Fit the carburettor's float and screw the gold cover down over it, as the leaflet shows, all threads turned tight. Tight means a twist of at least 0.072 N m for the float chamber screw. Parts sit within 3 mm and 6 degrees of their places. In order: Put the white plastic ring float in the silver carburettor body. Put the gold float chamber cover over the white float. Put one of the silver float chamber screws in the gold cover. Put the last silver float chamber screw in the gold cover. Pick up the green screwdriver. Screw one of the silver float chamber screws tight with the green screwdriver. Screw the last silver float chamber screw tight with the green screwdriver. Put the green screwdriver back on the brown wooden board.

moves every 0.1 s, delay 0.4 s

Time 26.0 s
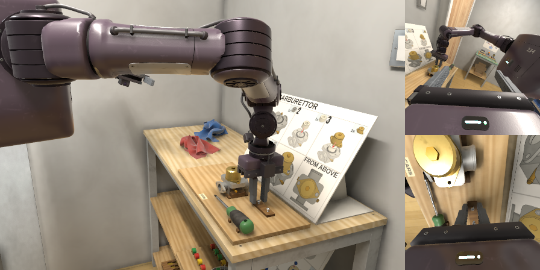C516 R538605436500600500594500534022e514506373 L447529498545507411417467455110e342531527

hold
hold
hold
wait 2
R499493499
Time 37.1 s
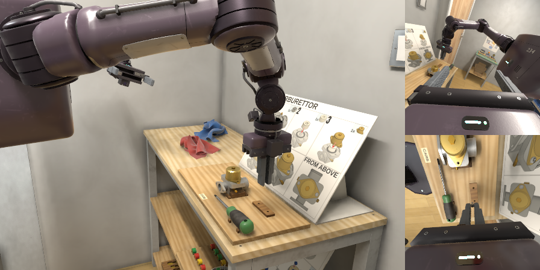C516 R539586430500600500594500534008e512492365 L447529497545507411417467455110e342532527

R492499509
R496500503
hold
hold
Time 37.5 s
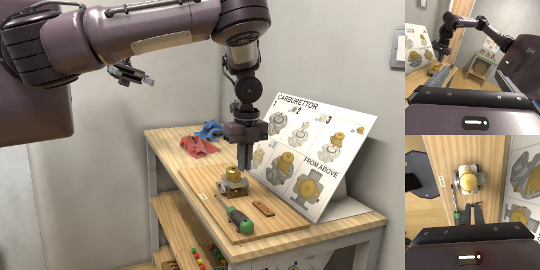C516 R528585445500600499594500534008e512490377 L447529498545507411417467455110e342532527

R500499499
hold
hold
hold
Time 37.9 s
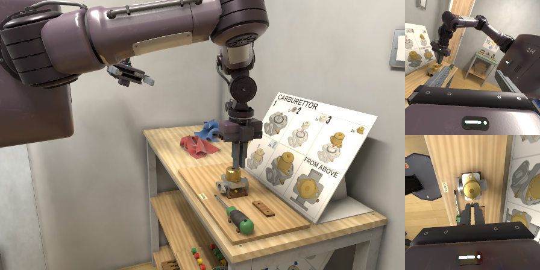C516 R526585448500600500594500534008e512491379 L447529498545507411417467455110e342532527

hold
hold
hold
R500500498
hold
hold
R500499498
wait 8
R499505499
R499511499
R500515498
R500517498
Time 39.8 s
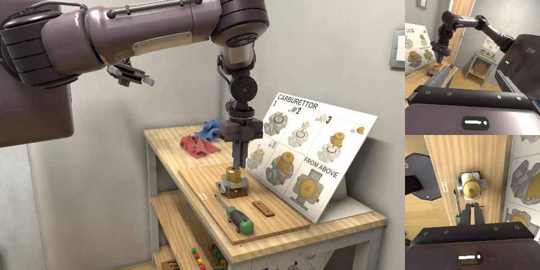C516 R526585448500600500594500534008e512491379 L447529498545507411417467455110e342532527

R500514499
R500509499
R499506498
R499505498
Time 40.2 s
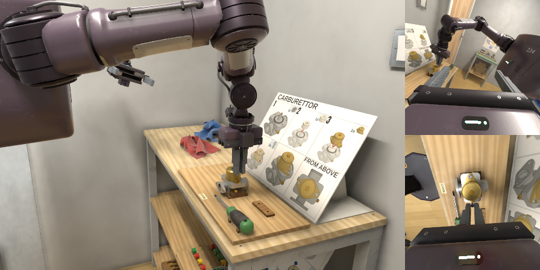C516 R526589448500600500594500534008e512493380 L447529498545507411417467455110e342532527

hold
hold
hold
R499501499
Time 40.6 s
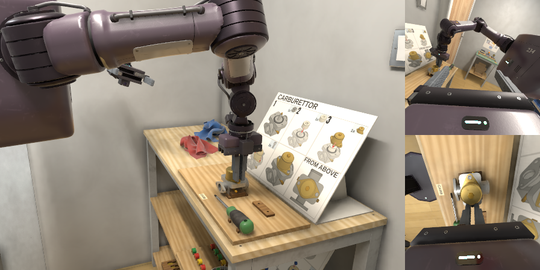C516 R526594448500600500594500534008e513495381 L447529498545507411417467455110e342532527

R499502499500500500510
R500501499500500500509
R500500499
hold
hold
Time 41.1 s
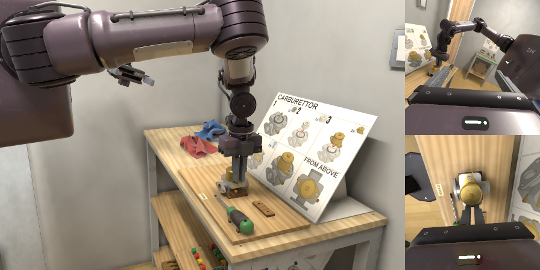C516 R526595448500600500594500534008e513496381 L447529498545507411417467455110e342532527

hold
hold
hold
R500492499
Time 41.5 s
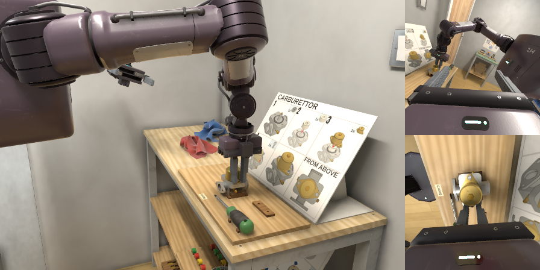C516 R526596448500600500594500534017e513496381 L447529498545507411417467455110e342532527

R499485496502500501507
R498484483511500504500
R498486469520500507518e499503423
R498491461526500510500e489509410
R496497461529500511500e477517413
R496500462531500512515
R495502462535500514500
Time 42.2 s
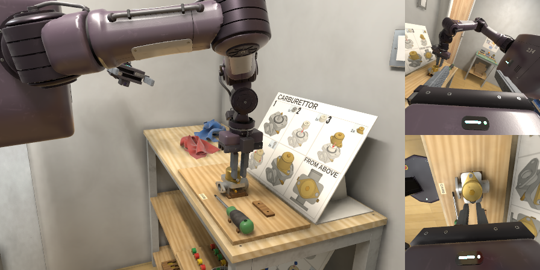C516 R526591446498600506594500534017e513495372 L447529498545507411417467455110e342532527

R496504462537500515506
R498504465534500512500
R499503472527500509500
R499502481518500507500
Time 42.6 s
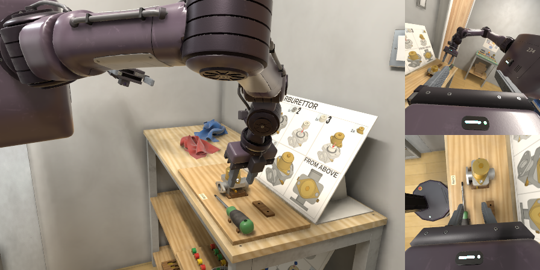C516 R525589429483587547594500534043e503501333 L447529497545507411417467455110e342531527

R498502489510500504500
R498501495504500502500
hold
hold
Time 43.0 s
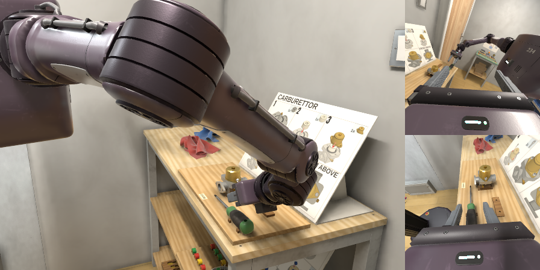C516 R524590414471550582594500534049e491508318 L447529497546507411417467455110e342531527

R499499500
hold
hold
R499499501
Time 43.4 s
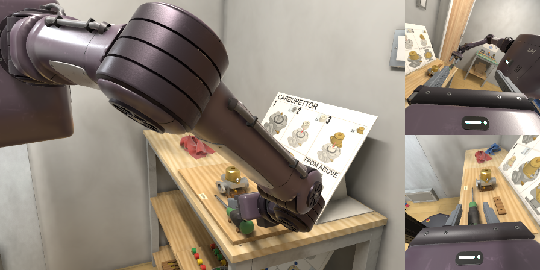C516 R523591411469541586594500534049e490509317 L447529498546507411417467455110e343531527

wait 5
R499503500503500500500
R499507500506501501500
R500514499509501504500
R500519497512501505500
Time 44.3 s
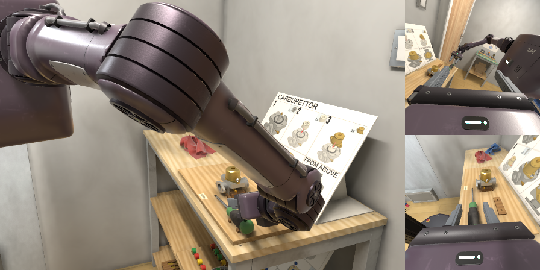C516 R523591412469541586594500534049e491509317 L447529497545507411417467455110e342531527

R498520498511500504500
R497517499508500503500
R498511499506501501500
R498506499504501500500
